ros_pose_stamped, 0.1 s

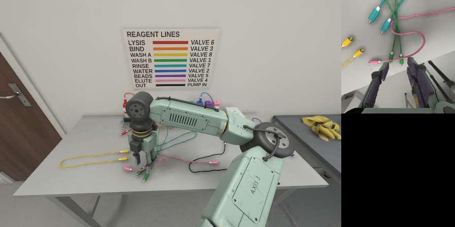R 518 139 923, -13 5 -99, -34 -94 0, 45. Base. Head 6 36. Camera 243 8 1364, 81 8 -58, 10 -100 0
pose: {position: {x: 0.5179, y: 0.1392, z: 0.9230}, orientation: {x: -0.983, y: 0.172, z: 0.067, w: 0.014}}
gripper: {position: 0.0453}
base: {forward: 0.0000, left: 0.0000, turn_left: 0.000}
head: {pan: 0.100, tilt: 0.621}

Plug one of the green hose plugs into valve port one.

pose: {position: {x: 0.5182, y: 0.1312, z: 0.9187}, orientation: {x: -0.986, y: 0.150, z: 0.069, w: 0.010}}
head: {pan: 0.099, tilt: 0.623}
